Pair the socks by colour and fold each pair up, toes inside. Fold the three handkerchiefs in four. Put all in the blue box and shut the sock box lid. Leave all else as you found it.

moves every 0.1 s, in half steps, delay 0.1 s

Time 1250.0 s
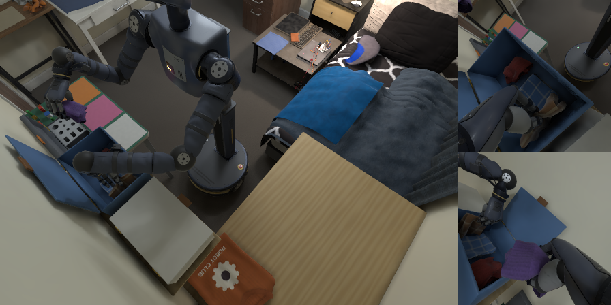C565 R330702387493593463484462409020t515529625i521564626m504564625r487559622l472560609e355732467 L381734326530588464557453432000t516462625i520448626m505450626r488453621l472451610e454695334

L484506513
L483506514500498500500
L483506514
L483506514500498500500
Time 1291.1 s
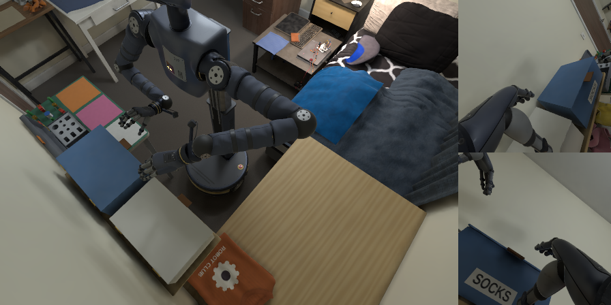C565 R383736389444530423483405475096t515488623i521605625m504607625r487606622l472603603e355733485 L433699324460591492590541517096t515512623i521394624m504394625r487393622l472399604e552664347

R495504506
hold
hold
hold
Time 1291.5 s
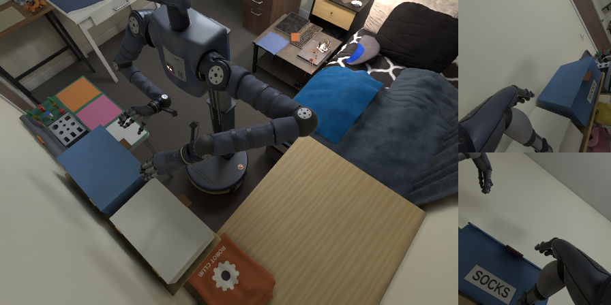C565 R382737390445531422482405475096t515488623i521605625m504607625r487606622l472603603e354731487 L434700324460591492590541517096t515512623i521394624m504394625r487393622l472399604e553662348

hold
R500500500
hold
hold
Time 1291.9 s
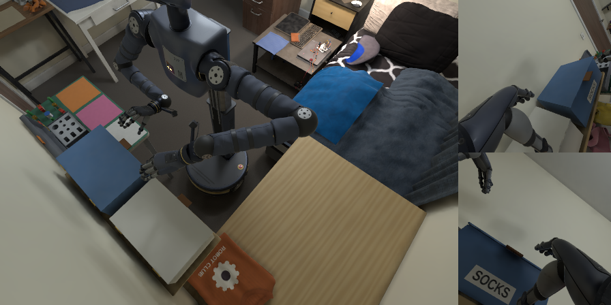C565 R382737390445531422482405475096t515488623i521605625m504607625r487606622l472603603e354731487 L434700324460591492590541517096t515512623i521394624m504394625r487393622l472399604e553662348

hold
hold
hold
hold
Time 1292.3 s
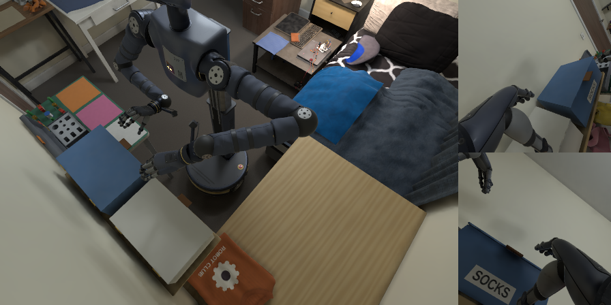C565 R382737390445531423482405475096t515488623i521605625m504607625r487606622l472603603e354731487 L434700324460591492590541517096t515512623i521394624m504394625r487393622l472399604e553662348

done
